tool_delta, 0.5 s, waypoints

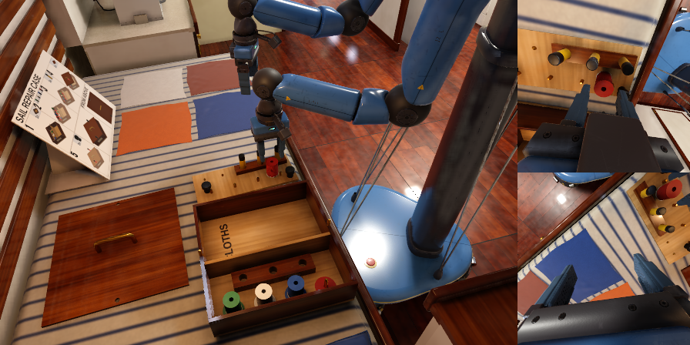R -63 548 953, 0 100 0, -21 0 -98, 94. L -8 667 753, 0 100 -1, 97 0 23, 45. Base. Camera 1484, -5 70 71, 100 7 0

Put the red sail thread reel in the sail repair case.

R500500500 L500500538500500500500 B500500500
